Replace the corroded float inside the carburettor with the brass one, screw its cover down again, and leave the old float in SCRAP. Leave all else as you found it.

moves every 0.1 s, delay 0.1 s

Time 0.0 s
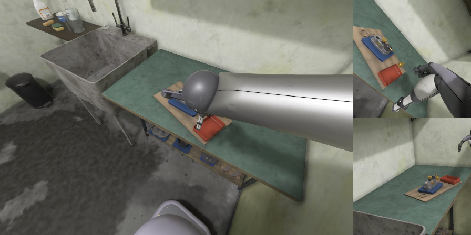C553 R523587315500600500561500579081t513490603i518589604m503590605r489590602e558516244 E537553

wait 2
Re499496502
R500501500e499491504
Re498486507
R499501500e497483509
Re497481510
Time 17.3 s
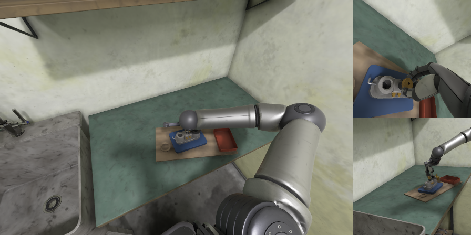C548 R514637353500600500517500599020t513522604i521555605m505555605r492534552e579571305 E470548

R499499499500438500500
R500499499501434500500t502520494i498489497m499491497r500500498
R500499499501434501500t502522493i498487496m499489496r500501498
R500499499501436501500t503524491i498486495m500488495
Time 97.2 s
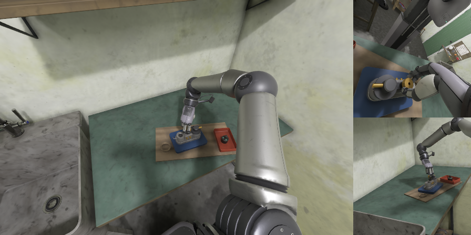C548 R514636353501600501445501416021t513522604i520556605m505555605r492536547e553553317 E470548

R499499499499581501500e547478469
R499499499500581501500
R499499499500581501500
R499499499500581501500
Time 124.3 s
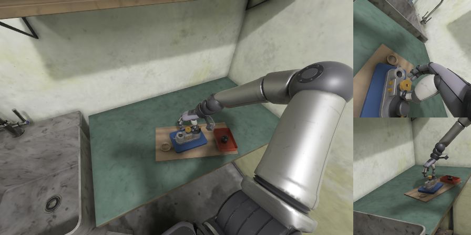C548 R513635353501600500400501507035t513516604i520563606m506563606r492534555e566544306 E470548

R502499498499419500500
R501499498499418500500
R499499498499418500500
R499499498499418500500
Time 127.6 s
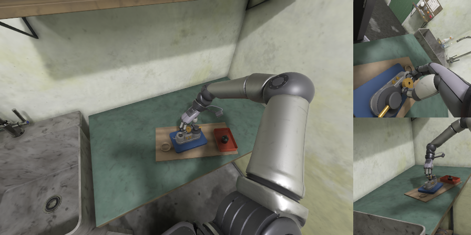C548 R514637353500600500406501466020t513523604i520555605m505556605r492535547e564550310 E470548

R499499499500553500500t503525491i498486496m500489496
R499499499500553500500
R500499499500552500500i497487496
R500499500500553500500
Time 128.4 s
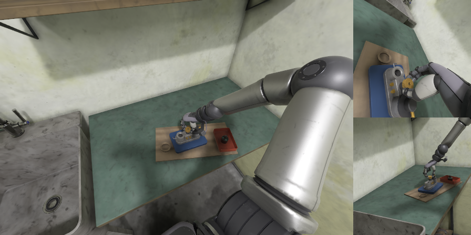C548 R513637353500600499427500569020t511523604i520554606m505556605r491536547e562536303 E470548

R500499500501553499500
R500499500500552500500
R501499499500552500500
R501499499500553500500t508524491i498489496
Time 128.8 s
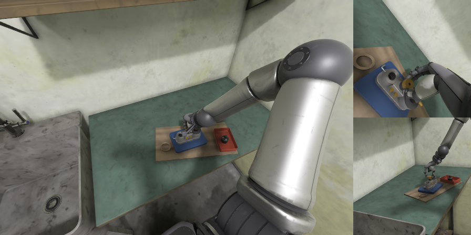C548 R514637353500600499474500597020t509523604i520554605m506556605r491536547e551531304 E470548

R501499499500551499500
R501499499500543499500t510523492m499490496
R501499498500533499500
R500499499500492500500t513522492e509501499
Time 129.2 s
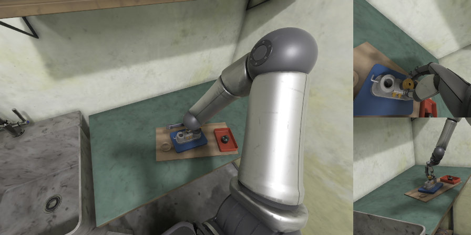C548 R514637353500600500523501597019t506523604i521553605m506557605r491536547e537528306 E470548

Rt515522492m499488495
hold
Rt514523492
hold
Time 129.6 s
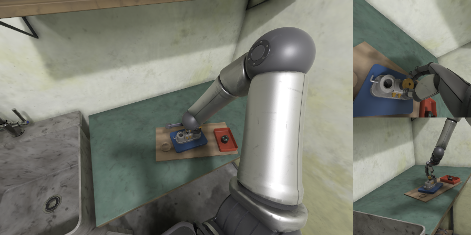C548 R514637353500600499513501599020t510523604i521554605m506556605r491536547e541529305 E470548

Rt508515496i498493498m499493498
Rt502504500i500498500m500498500
Rt500499500i500501500m500501500
Rt500498500i500502500m500502500
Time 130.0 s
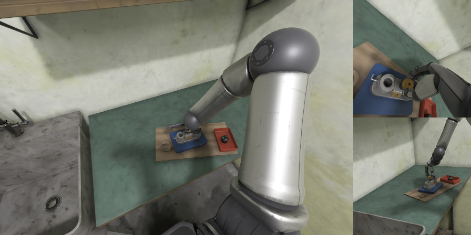C548 R514637353500600499512501599022t509521605i521555606m506557606r491536547e542529305 E470548

R500497499t501497500i500504500m500504500
R500490499t501495500i500506500m500505500r500500501
R501479499t502489500i499512500m500510500r500499504
R504464500t502491500m500508500
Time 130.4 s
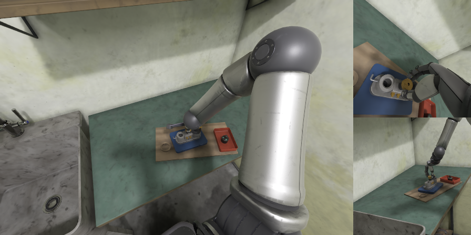C548 R514635353500600499512501599035t510515605i521562606m506563606r491536548e541527303 E470548

R510452502t502495500i499506500r501499505
R520448506r501499504
R527452508t501500500r500499504
R528462509e487479469
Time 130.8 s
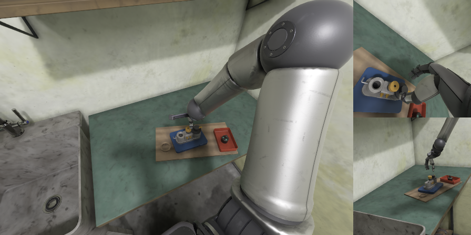C548 R519621355500600499512501599045t512510605i520568606m506568606r492534554e538517292 E470548

R523473508
R514484505r500500501
hold
hold
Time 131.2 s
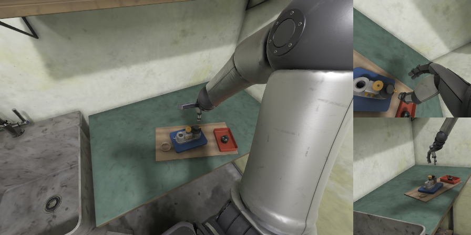C548 R525614357500600499512501599045t512510605i520568606m506569606r491534555e534514287 E470548

R500499500
hold
hold
hold
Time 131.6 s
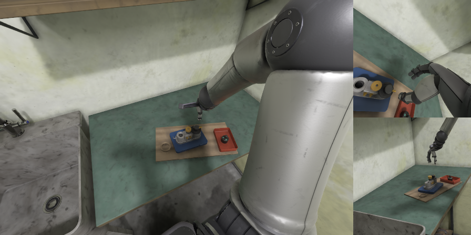C548 R525614357500600499512501599045t512510605i520568606m506569606r491534556e534514287 E470548

hold
hold
hold
hold
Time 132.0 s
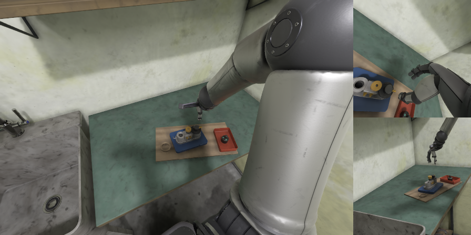C548 R525614357500600499512501599045t512510605i520568606m506569606r491534556e534514287 E470548

done
